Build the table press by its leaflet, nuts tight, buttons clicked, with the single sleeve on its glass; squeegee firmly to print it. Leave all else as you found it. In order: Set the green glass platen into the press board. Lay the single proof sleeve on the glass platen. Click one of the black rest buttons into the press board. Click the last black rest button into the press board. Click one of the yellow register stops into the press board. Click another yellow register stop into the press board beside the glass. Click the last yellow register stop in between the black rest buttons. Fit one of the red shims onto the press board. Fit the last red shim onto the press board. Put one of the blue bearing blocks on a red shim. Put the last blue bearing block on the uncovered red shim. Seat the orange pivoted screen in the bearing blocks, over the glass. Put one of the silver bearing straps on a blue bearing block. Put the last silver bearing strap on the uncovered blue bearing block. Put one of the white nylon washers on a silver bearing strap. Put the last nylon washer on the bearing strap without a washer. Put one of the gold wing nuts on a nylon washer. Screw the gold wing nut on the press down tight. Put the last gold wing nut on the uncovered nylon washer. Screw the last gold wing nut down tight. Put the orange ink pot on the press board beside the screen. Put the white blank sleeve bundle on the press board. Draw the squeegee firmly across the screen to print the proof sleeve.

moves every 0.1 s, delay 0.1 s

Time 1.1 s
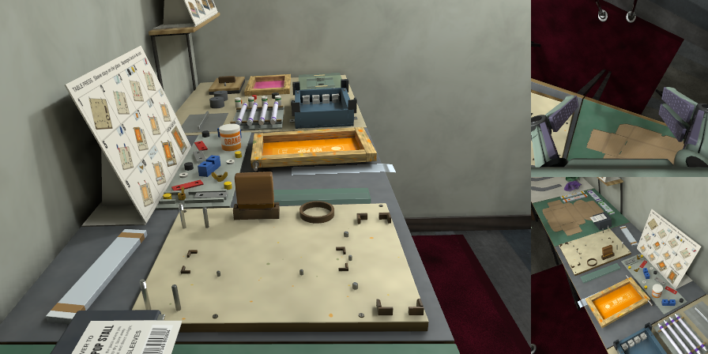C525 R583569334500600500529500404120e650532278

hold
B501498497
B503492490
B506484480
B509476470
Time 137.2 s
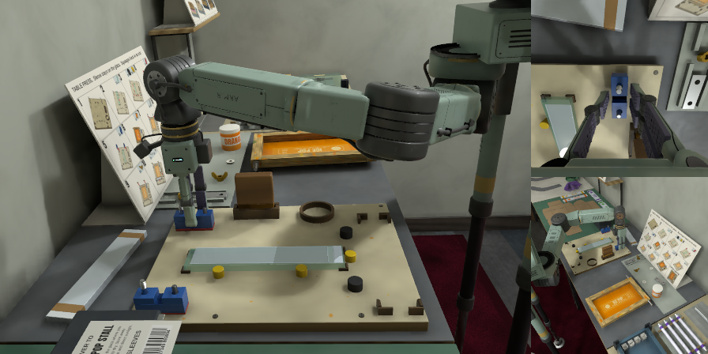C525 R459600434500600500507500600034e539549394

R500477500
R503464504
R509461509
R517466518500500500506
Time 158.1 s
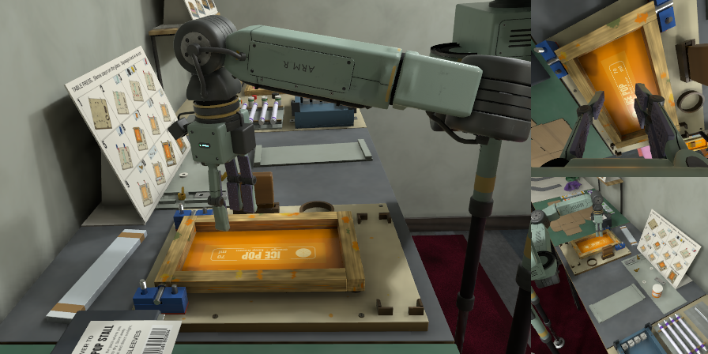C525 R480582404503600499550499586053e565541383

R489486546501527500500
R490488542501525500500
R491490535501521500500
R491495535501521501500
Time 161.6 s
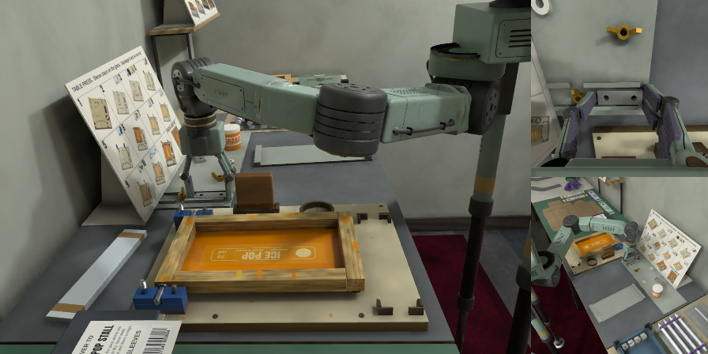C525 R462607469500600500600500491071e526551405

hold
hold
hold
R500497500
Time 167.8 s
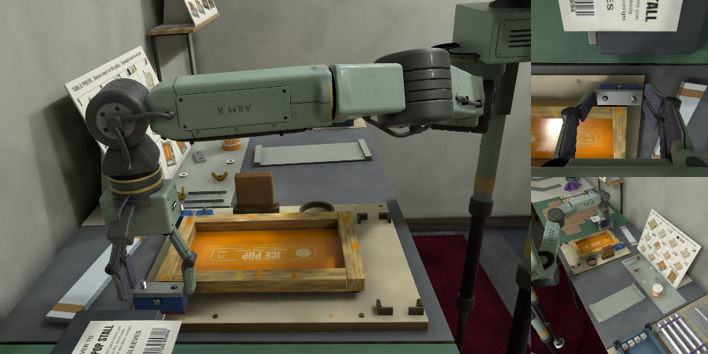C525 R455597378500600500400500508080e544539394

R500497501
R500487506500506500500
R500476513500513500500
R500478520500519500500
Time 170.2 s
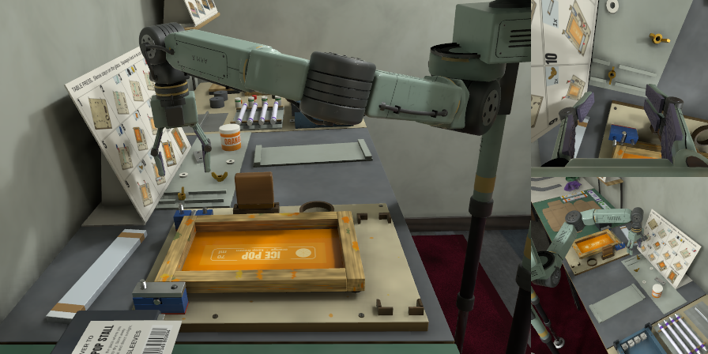C525 R451590468501600499600500508080e522541412

R499508547500545500500
R499508547500545501500
R499509547501545500500
R499508547501545500500
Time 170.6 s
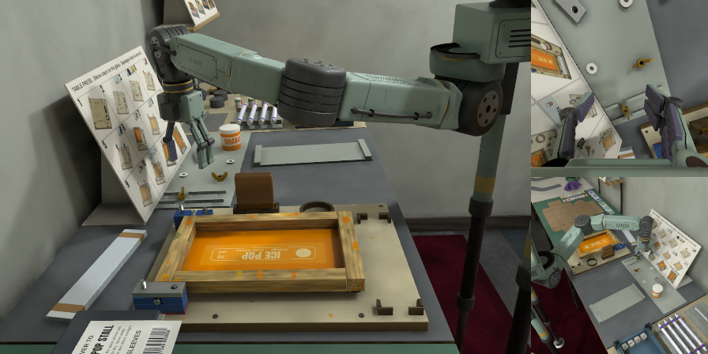C525 R450594488500600499583499445080e514545423

R499508547500543500500
R500509550500538501500
R499510551501530501500
R499509549501517500500
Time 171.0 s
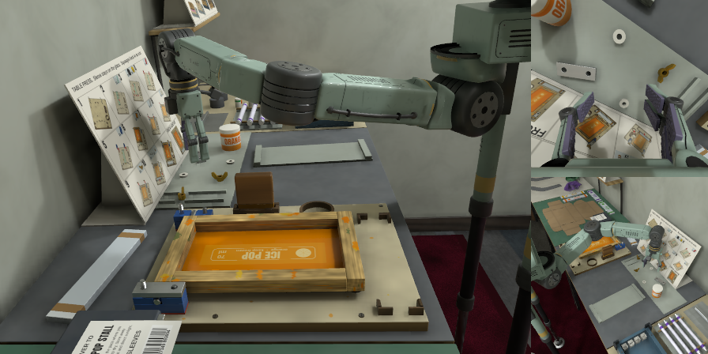C525 R449597506500600499543499410080e507549438

R499508546500506500500
R500506536500501501500
R500505523
R500506510
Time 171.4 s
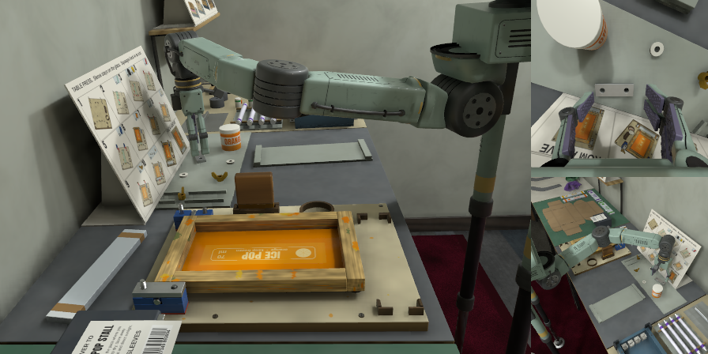C525 R448601525500600499528499404080e503551454

R500508503
R499506500
R499504500
R500502500
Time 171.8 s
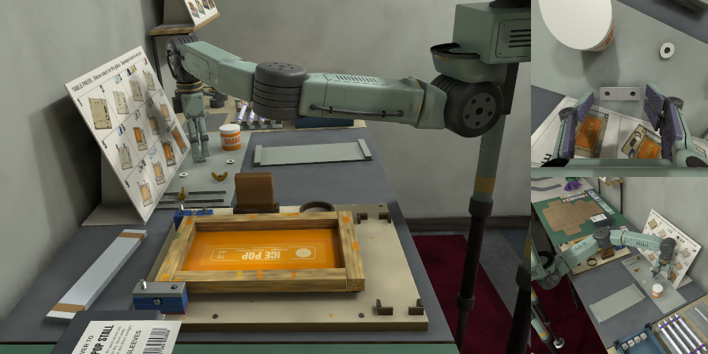C525 R448603528500600500528500404080e502552456

hold
hold
R501505499
R501509500
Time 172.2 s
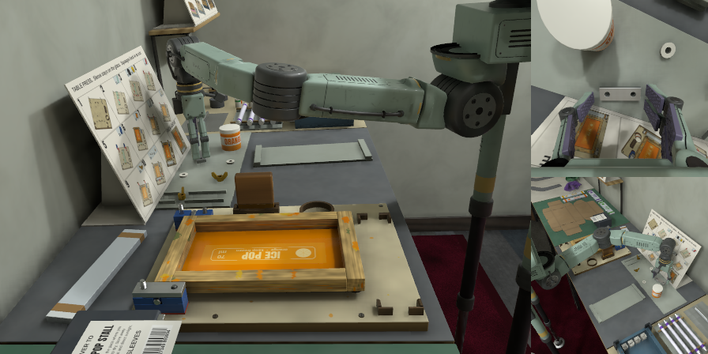C525 R448604528500600500528500404080e502552456

R501508500
R501504500500500500480
R500501500
hold
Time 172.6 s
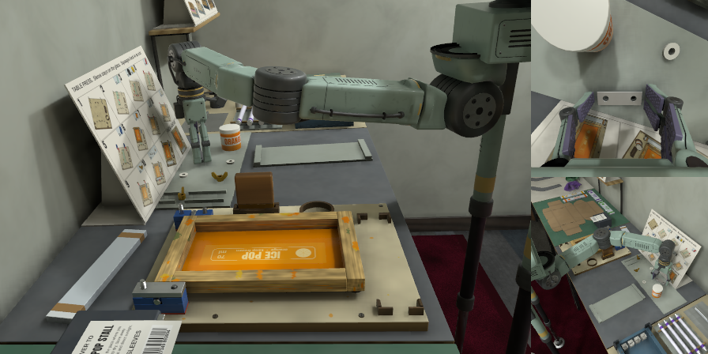C525 R449607528500600500528500404078e502554455

hold
hold
hold
hold
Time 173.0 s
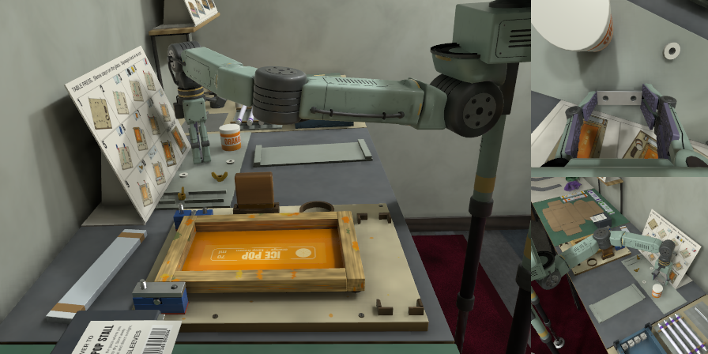C525 R449607528500600500528500404070e502554455

hold
R500499498500498500500
R501493492500488500500
R503486484500475500500
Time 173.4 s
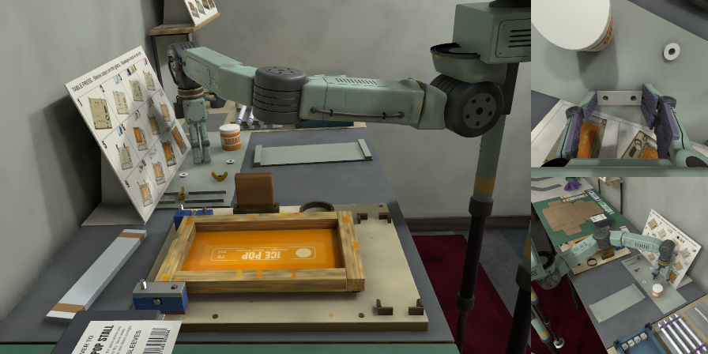C525 R449607528500600500529500404069e502554455

R505484476500464500500
R505488471500457499500
R504490469500454499500
R503491469500455499500
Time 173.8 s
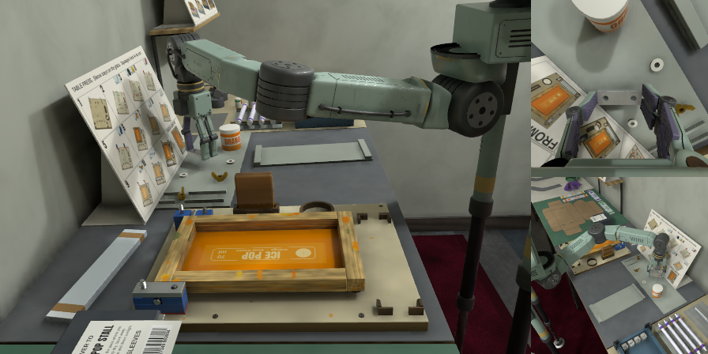C525 R450601518499600500571500430069e504550446

R503490469500454500500
R502490469500453500500
R502491470500454499500
R502492471500456499500
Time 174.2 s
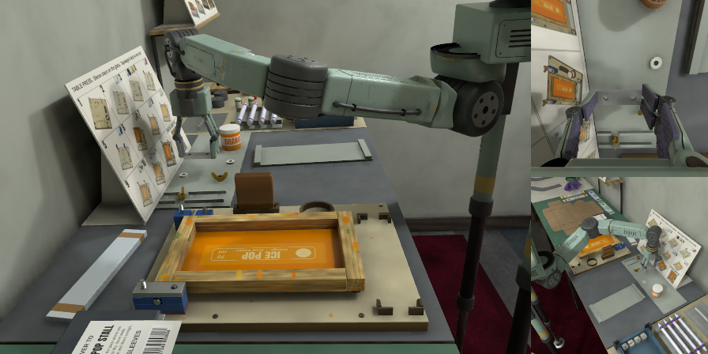C525 R452597504500600500600500498069e508545435

R502493471500455499500
R502494470500454500500
R502494469500453500500
R502495470500454499500
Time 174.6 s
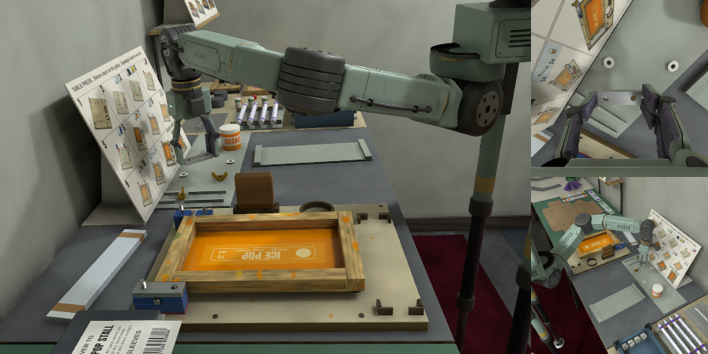C525 R453594493500600500584500554069e514541426

R502495470500454499500
R502495470499454500500
R502495470499454500500
R502495470500455500500e514495483
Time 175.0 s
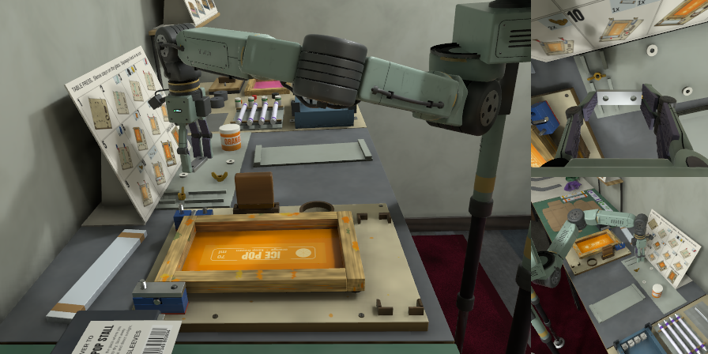C525 R455592478500600500522500598069e520536418

R502495470500454500500e511505481
R502495470500454499500e512503483
R502495470500454499500
R502495470500454500500e514497485
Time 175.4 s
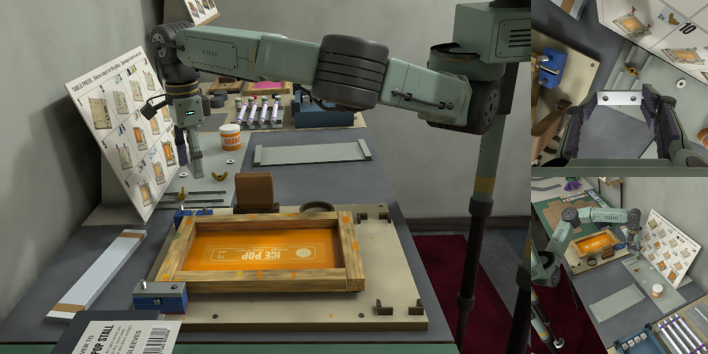C525 R456590465500600500455500589069e526536410

R502495470500454500500e512504484
R502496470500454500500
R502496470499455499500
R502494469499456500500e514496489
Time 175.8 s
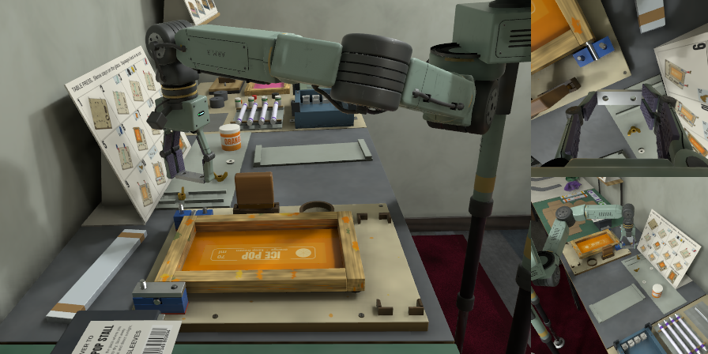C525 R457588452500600500409500541069e533535404

R502497467500472500500e512508485
R502500466500489500500e513510484
R502501471
R502502479
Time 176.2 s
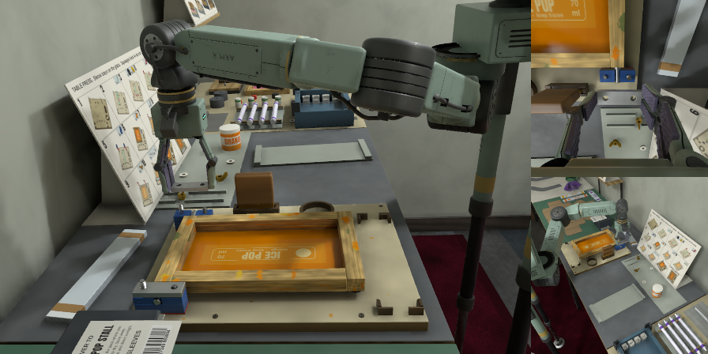C525 R458587440500600500400500508069e538536399

R501505488
R500507497
R500506500
R500504501
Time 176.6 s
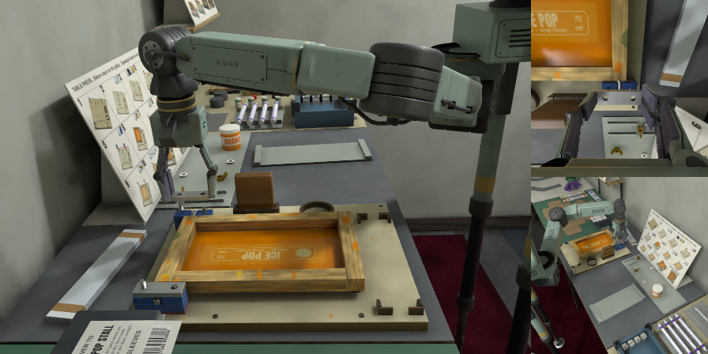C525 R459589434500600500400500508069e541537396

R500502500
hold
R500500500
hold
R500500500500499500500
hold
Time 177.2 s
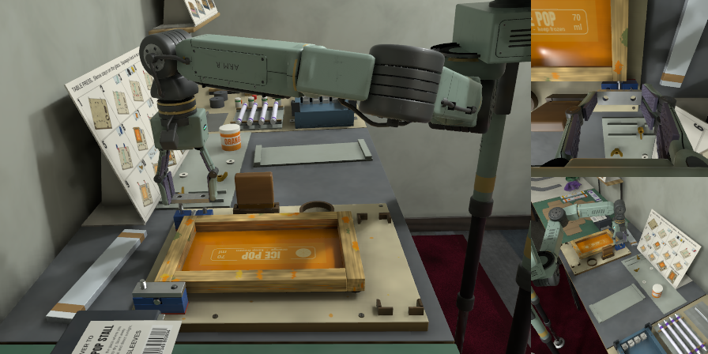C525 R459590434500600500400500508069e541538396

hold
R500503499
R500505498500501500500
R500506498
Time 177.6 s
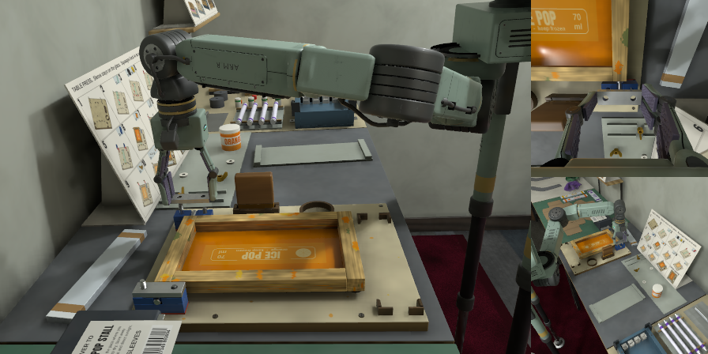C525 R459590434500600500400500507069e541538396

R500506499
hold
hold
hold
